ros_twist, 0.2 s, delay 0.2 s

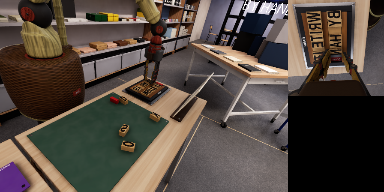R 567 199 47, -3 1 -100, -96 28 3, 41. Base. Camera 745 -567 411, -21 82 -53, 94 32 12

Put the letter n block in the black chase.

twist: {linear: {x: 0.002, y: -0.003, z: -0.015}, angular: {x: 0.00, y: 0.00, z: 0.00}}
gripper: {position: 0.037}
cmd_vel: {linear: {x: 0.000, y: 0.000}, angular: {z: 0.00}}
